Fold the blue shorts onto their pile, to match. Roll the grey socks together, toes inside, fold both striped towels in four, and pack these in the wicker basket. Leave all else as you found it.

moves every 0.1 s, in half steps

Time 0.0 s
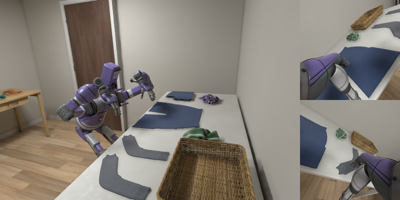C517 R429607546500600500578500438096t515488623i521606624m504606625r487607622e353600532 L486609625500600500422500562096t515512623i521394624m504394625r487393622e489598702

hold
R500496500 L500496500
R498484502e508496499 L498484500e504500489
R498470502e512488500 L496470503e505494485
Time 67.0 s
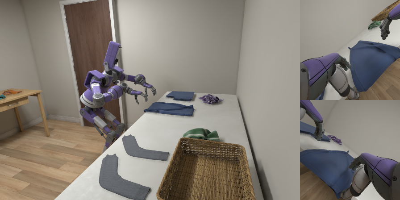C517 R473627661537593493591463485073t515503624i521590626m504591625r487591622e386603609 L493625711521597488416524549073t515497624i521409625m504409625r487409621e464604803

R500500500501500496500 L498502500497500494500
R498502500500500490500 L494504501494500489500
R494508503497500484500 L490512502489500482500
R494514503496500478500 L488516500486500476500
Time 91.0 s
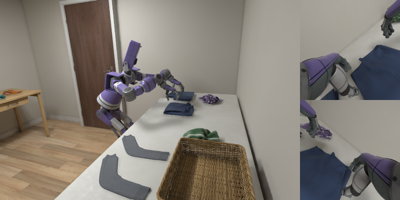C517 R540615631512599497597487479062t515508624i521586625m504586625r488585622e453589593 L559615683511599494412512546063t515492625i521415626m504414625r488414622e523594768

R430544519499500496500 L424544510499500496500e489522528
R434550518499500496500 L428548509499500496500
R448552514499498496500 L443552508497500496500
R459552511 L456552506497500496500
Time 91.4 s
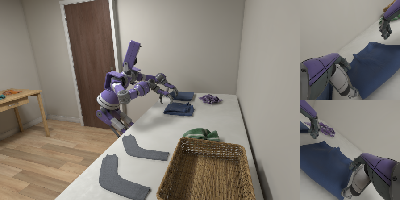C517 R528625634516599496597484480064t515507624i521586625m504587625r487587622e443593589 L546625685515599492413517546064t515493625i521414626m504413625r488413622e521600773

R473544507500500498500 L470546503
R483532505 L480532502
R492516501 L490516502500500500500
hold
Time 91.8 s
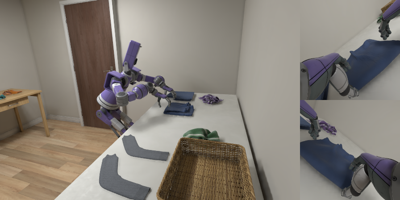C517 R525630635517599496596483480064t515507624i521586625m504587625r487587622e439597588 L542630685515598492413517546064t515493625i521414626m504413625r488413622e519604774

hold
hold
R504506499 L504508499
R508516499 L506516499
R510526498 L508526499
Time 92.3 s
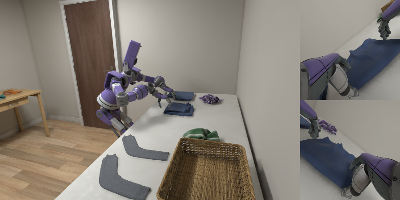C517 R526632635516599496596483480064t515507624i521586625m504587625r487587622e439597589 L543632685515599492413517546064t515493625i521414626m504413625r488413622e519605774

R509532496 L509532496
R508536497 L508534497
R506536499 L504536497
R504534499 L504532499e495508505
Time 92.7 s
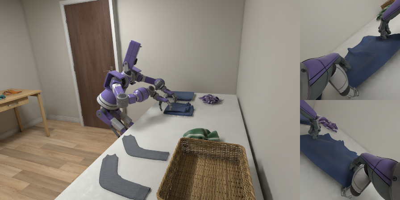C517 R527640634516599496596483480064t515507624i521586625m504587625r487587622e439601590 L544640684515599492413517546064t515493625i521414626m504413625r488413622e517608775

R502528500 L502530500
R502522500 L502522500
R500514500 L500516500
R500508500 L500508500
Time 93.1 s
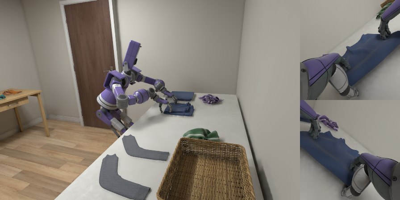C517 R527643634517599496596483480064t515507624i521586625m504587625r487587622e439603590 L544643684516598492413518546065t515493625i521414626m504413625r488413622e516610775

hold
hold
R502506500500500498500t500505500i500496500m500496500r500497500 L502506500500500500500t500496500i500503500m500504500r500503500
R504506499t500506500i500495500m500495500r500496500 L504508499t500495500i500504500m500505500r500505500
R506506499499500496500i500495500m500495500r500496500 L506508499500500498500i500504500m500505500
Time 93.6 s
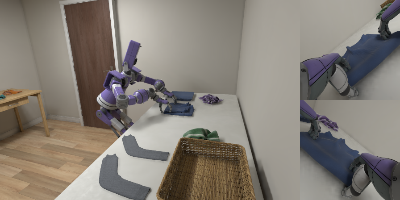C517 R528643634517598496596482480058t515510624i521583625m504583625r487584622e439603590 L544643684516598491413518546061t515492624i521417626m504416625r488416622e516610775

Rt500506500i500495500m500495500r500495500 Lt500495500i500504500m500505500r500505500
R506508497499500496500i500495500m500495500r500495500 L506508499497500496500t500495500i500505500m500505500r500505500
Rt501505500i500495500m500495500r500495499 L506508499t500495500i500505500m500505500r500505500
R506508497499500496500t501505500i500495500m500495500r500495499 L506508499t500495500i500505500m500505500r500505500
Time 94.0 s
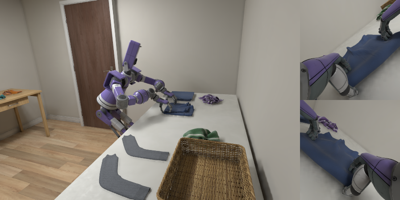C517 R528643634519598496596480480051t515512624i521578625m504578625r487578622e439603590 L545643684517598490413520546053t515490624i521422626m504422625r488422622e516610776

Ri500495500m500495500r500495500 L508510497499500496500t500495500i500505500m500505500r500505500
R506508497499500496500t500505500i500495500m500495500r500495500 Lt500494500i500506500m500505500r500505500
R506508497t500505500i500495500m500495500r500495500 L506510499499500496500i500506500m500505500r500506500
R506508497499502496500i500495500m500495500r500495500 L506510499497498496500t500494500i500506500m500505500r500506500
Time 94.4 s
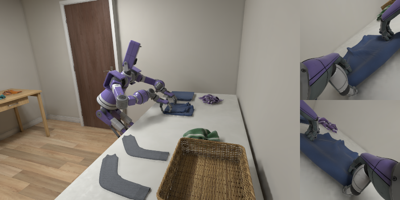C517 R529643634521598496596478480043t515514624i521573626m504572625r487572621e438604590 L546643683519598490414522546045t515488624i521428626m504428625r488428622e516610775

R506510497t500505500i500495500m500495500r500495500 L506510499497498496500t500494500i500506500m500505500r500506500
R506510499497500496500t500505500i500494500m500495500r500495500 L506510497499500496500i500506500m500505500r500506500
R508510499497500496500i500494500m500495500r500495500 L508510497499500494500t501494500i500506499m500505500r500506500
R506510497499500496500t500505501i500494500m500495500r500495500 Li500507499m500505500r500506500
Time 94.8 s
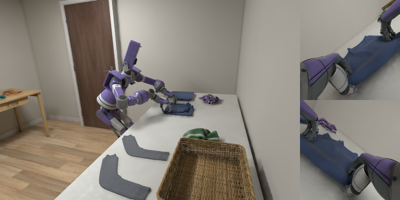C517 R530643634523597495595476480035t514517624i521567626m504567626r487566622e439604591 L547643683521597489414524545035t514484624i521434625m504434625r488436622e516611775

R506510497499500496500t501506501i500494500m500494500r500495500 L506512499497500496500t501494500i500506500m500505500r500506500
R506510497499500496500i500494500m500494500r500495500 L508512499t500494500m500505500r500506500
R508512497499500496500t500507500i500493500m500494500r500495500 L508512499499500496500i500505500m500505500r500506500
Rt500508499i500493499m500494499r500495500 L508510497499500496500t500494500i500507499m500505500r500506499
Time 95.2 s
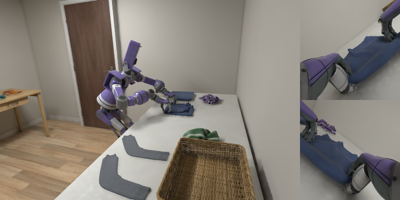C517 R531643634526597495595474481026t515520625i521560626m504561626r487561622e438605591 L548643683523597488415526545026t515480624i521439626m504439625r488443622e516611776

R506514497499500496500t500509499i500492499m500493499r500495500 L506510497499500496500i500507500m500505500r500506499
Ri500492499m500494499r500495500 Lt500494501i500506500m500505500r500506500
Rt500507500m500494500r500495500 L504512499t500494500i500507499m500506499r500505500
R504510497t500502500i500494500m500494500r500494500 Lt500493500i500508499m500506500r500505500
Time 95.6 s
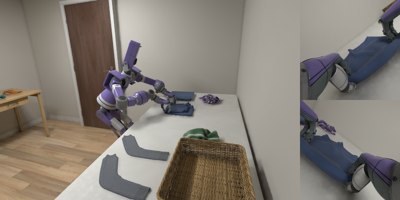C517 R531643634527596495594472481015t515525625i521554626m504555626r487555622e438605591 L548643682524596487415527545017t515477625i521445626m504445626r488449622e515612775

Ri500494499m500494500r500494500 Lt500491500i500508499m500506500r500505500
Ri500493499m501493499r500494500 Lt500497500i500507499m500506500
Rt500506500i500497499m501497499r500495500 Li500506498m500507499
Rt501521495i499489496m501494496 Lt501480495i499511496m500506497
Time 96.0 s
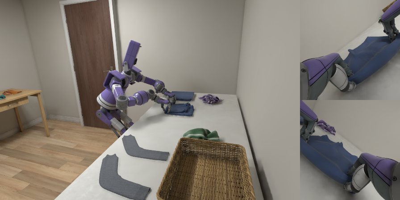C517 R532643634528596495594472481012t515523625i521549625m504552626r487548622e438605591 L548643682524596487415528545010t515476625i521451625m504450626r487453622e515612775

Rt503536488i498482492m501490494 Lt503465488i498518492m501509494
Rt505545480i497477488m501486493 Lt505454479i497523487m501512492
Li497523487
Rt504540481i497477487m501487493
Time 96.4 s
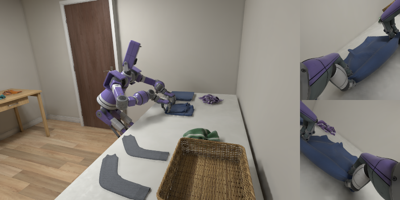C517 R532643634528596495594472481003t516531624i521549625m503549625r487547622e438605591 L548643682525596487415528545004t516470624i521451625m506451625r487452622e515612775

Rt504540481i497476487m502486493 L502508500i497524487
Rt504540481 Lt504458480m499512493r500501499
Rt504540480
Rm502485492 Li496525486m499513493
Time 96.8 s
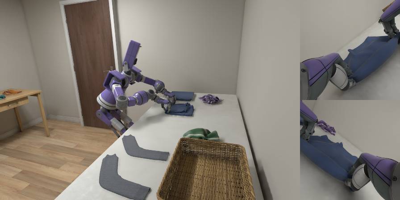C517 R532643634528596495594472481003t517532624i521550625m503550626r487548622e438605591 L548643682525596487415528545004t516470624i521451625m504451625r487452622e515612775

R502506498t504540480 L502502500
R502492498501502504500e508486499 L504486499
R506470499501502506500 L506466497501500504500t504458480m500514493
R508444499501500506500 L508442497503500506500
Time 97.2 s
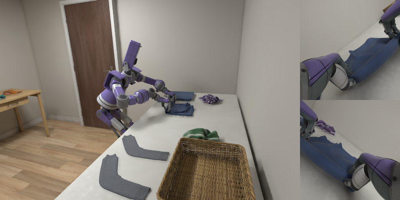C517 R532639633525597495595474480002t517532624i521550625m504549626r487547622e439603590 L549639682523597488415526545003t517469624i522451625m505451626r487452622e516610775

R512426498501500506500 L509426496503500506500e523456482
R513422496501500504500 L513422494503500504500e523454482
R517424493501500504500 L517422493501500504500t504458479e521456480
R519424491 L519424491501500504500e518460478
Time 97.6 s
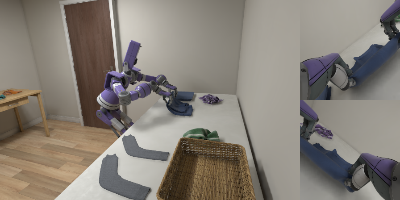C517 R535623632522597495595477480002t517532624i521550625m504549626r487547622e444596590 L552623681520597489414523545003t517469624i522450625m505451626r487452622e521602771

R519424493501500504500 L519424493e516458477
R517424491 L517424491502500502500
R513436494 L511436494
R505466495 L506464497
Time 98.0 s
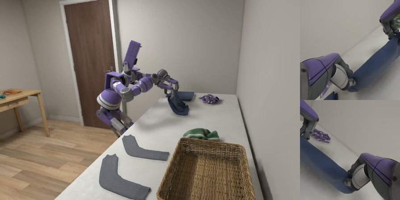C517 R538609631521598496596479480002t517532624i521550625m504549626r487547622e448589591 L555609679519598490414521546003t517469624i522450625m505451626r487452622e524594767

R502490500
hold
R500500500
hold
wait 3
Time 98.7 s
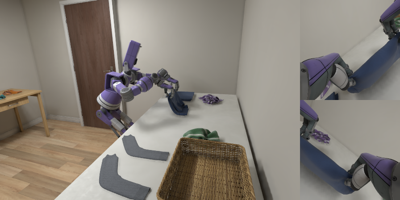C517 R538609631521598496596478480002t517532624i521550625m504549626r487547622e449589591 L555609679519598490414521546003t517469624i522450625m505451626r487452622e524593767

R500468498500498502500 L499470496
R499438494500496502500e506466499 L497438494500500502500
R498420490500496500500e506458499 L492420491
R493424485500494500500e500464498 L484424489
